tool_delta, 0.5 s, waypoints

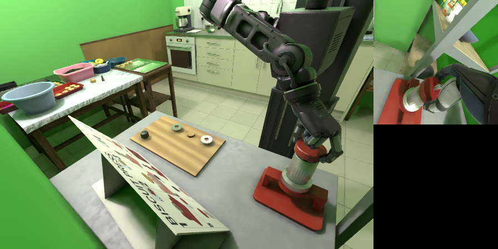R 264 292 288, 0 100 0, 44 0 -90, 54, tips 12 7 105, 20 73 106, 6 73 105, -9 36 47, -18 35 42. Base. Camera 1327, -4 58 81, 100 7 0

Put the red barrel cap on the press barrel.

R500500515500500500485t502516499i499493500m500491499r500499500l500500500 B500500500
